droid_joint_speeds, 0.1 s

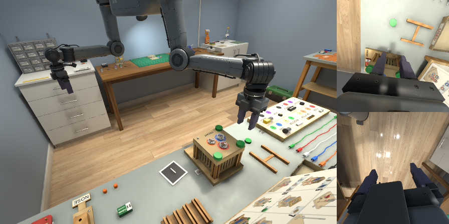R joints -5 -2 12 105 -5 -99 -8, 393 -314 174, 0 0 -100, 0 -100 0, 94. L joints 7 10 101 85 -68 -100 -49, 88 660 163, 0 1 -100, 28 96 1, 39. Torso joints 654. Base. Camera 664 773 565, -62 -57 -54, -65 76 -5

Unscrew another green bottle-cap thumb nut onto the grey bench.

[0.00, 0.00, 0.00, 0.00, 0.00, 0.00, 0.00, 0.00, 0.07, 0.00, -0.71, -0.13, 0.09, 0.05, -1.24, 0.59, -0.001, 0.000, 0.000, 0.00]
